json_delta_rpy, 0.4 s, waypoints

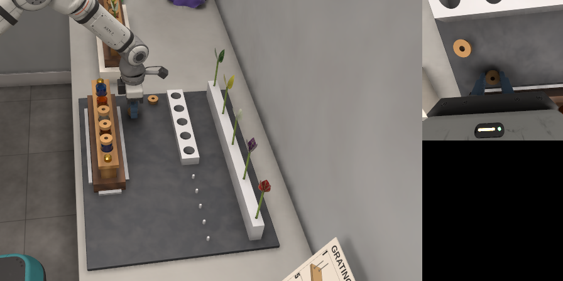R 597 240 33, 0 0 -100, 0 -100 0, 30. Base. Camera 481 -999 1154, 21 68 -70, 98 -20 9

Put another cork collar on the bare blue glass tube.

{"arm": {"position": {"x": -1.2, "y": 0.3, "z": 31.9}, "rotation": {"roll": 0.1, "pitch": 0.1, "yaw": 0.0}, "grip": 0.00}}
